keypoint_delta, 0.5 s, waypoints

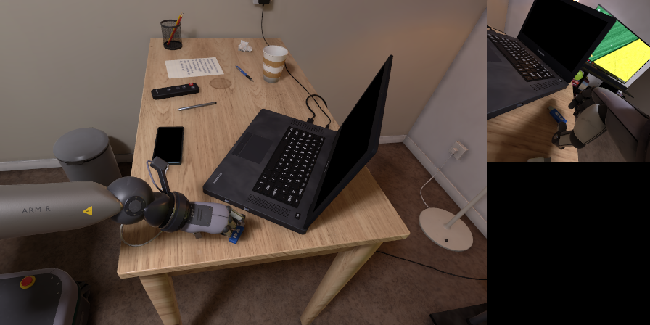R -9 474 305, 24 91 33, 97 -20 -14, 18, tips 14 17 90, 14 60 92, 6 37 62, -8 34 55. Camera 522, 5 71 71, 100 -7 0

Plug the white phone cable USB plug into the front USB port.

R467505567496507355486514387t500501500i500501500m500500500r500500500
